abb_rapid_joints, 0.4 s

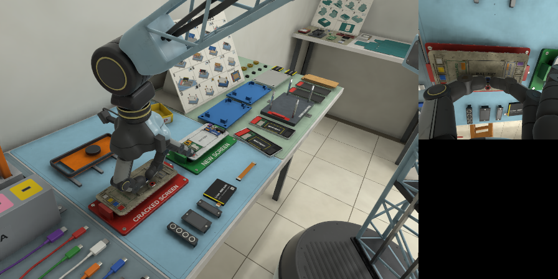R joints -36 74 -48 82 55 54 103, 804 70 841, -7 -10 -99, -62 -78 12, 5, tips 0 -16 158, 30 119 162, 0 12 160, -30 122 160. Torso joints 624. Camera 740 554 1285, -12 -82 -56, -99 7 10
MoveAbsJ [-35.8,73.9,-48.1,81.8,54.7,54.3,102.5], vmax, fine, tool0;
g_MoveTo 4.6;
Set_thumb [0.0,-15.5,158.2];
Set_index [30.3,118.8,162.2];
Set_middle [0.0,12.4,160.2];
Set_ring [-30.3,121.9,159.6];
Set_torso [623.9];

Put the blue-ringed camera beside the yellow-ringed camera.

MoveAbsJ [-36.0,72.8,-48.5,82.4,54.1,54.8,102.5], vmax, fine, tool0;
g_MoveTo 1.4;
Set_thumb [0.0,-14.2,157.9];
Set_index [30.3,120.8,160.2];
Set_middle [0.0,10.2,159.6];
Set_ring [-30.3,120.9,160.6];
